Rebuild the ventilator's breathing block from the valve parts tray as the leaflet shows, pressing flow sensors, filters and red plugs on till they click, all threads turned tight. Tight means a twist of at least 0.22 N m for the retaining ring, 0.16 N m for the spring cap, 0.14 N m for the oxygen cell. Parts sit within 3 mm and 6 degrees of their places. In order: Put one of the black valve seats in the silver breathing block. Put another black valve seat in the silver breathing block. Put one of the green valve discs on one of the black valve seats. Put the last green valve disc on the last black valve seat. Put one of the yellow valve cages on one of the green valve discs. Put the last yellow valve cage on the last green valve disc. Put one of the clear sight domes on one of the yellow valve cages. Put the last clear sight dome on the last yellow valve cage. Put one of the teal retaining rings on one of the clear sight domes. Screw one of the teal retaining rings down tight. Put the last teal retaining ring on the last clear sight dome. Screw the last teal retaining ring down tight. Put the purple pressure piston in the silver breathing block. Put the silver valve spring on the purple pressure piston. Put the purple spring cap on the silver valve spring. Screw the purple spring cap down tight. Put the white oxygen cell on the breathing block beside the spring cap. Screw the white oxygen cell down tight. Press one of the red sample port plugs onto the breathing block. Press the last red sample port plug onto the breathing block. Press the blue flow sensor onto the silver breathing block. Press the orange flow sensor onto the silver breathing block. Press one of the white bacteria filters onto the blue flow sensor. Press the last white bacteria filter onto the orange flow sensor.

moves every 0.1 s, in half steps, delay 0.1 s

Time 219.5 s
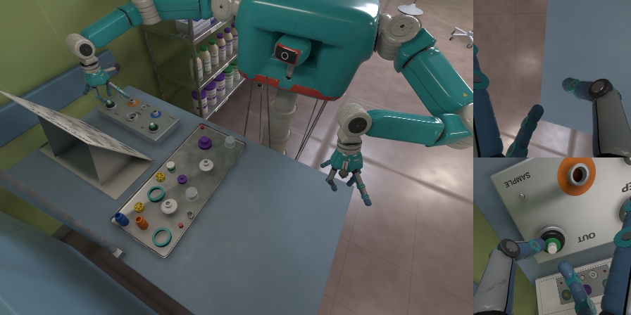C554 R365655446500600500488500401030t500478624i595500610m500521624r409500613e415588496 L580642335515592464405503468035t500525624i596500608m500476623r404500608e645593350

Rt500458499i480500512m500546499r516500508
Rt500465495i483500509m500537495r513500506
Rt500478495
hold
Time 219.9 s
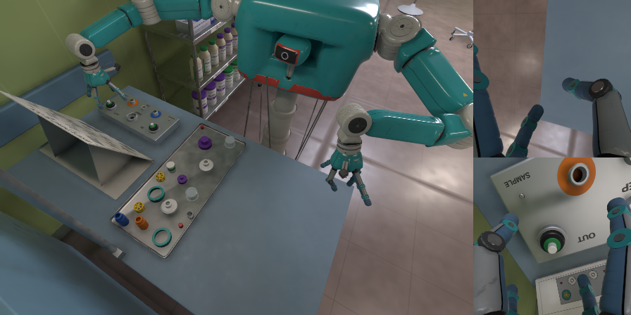C554 R365655446500600500488500401120t500433625i575500622m500567625r426500623e415588496 L580642335515592464405503468035t500525624i596500608m500476623r404500608e645593350

Rm500504499
hold
Rt500501500i499500500m500499500r501500500
R500478500t500510500i490500500m500490500r509500500
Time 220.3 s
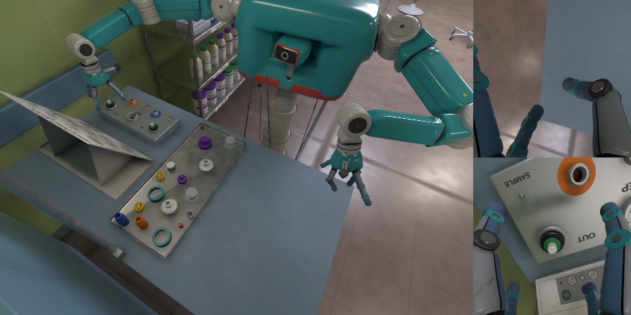C554 R365655446500600500488500401126t500427623i573500623m500573623r428500623e415588496 L580642335515592464405503468035t500525624i596500608m500476623r404500608e645593350

R502450500500496500500t500512500i488500500m500488500r512500500
R514424493500492500500t500511500i489500500m500489500r511500500
R530410484500490500500t500508500i489500500m500489500r511500500
R552420468500490500500t500506500i489500500m500489500r511500500
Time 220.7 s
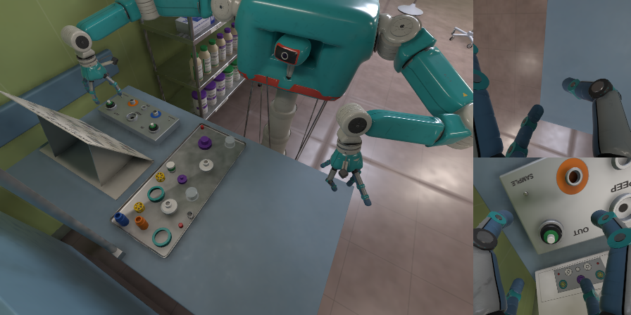C554 R367644445500600500492500400107t500440623i560500623m500560623r440500623e415580498 L580642335515592464405503468035t500525624i596500608m500476623r404500608e645593350

R573446454500490498500t500505500i489500500m500489500r511500500
R587470446500490498500t500505500i489500500m500489500r511500500
R588486440498490500500t500506500i489500500m500489500r511500500
R587494434498490500500t500508500i488500500m500489500r511500500
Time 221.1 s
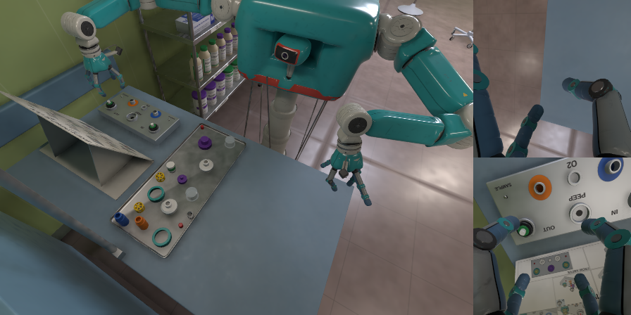C554 R382634434500600500500500400087t500447624i548500623m500547624r453500624e415576498 L580642334515592464405503468035t500525624i596500608m500476623r404500608e645593350

R584498429500490498500t500508500i488500500m500488500r512500500
R581498425500490498500t500509500i488500500m500488500r512500500
R575498422500490500500t500508500i494500500m500493500r507500500
R572496419500488500500t500511500i494500500m500494500r506500500
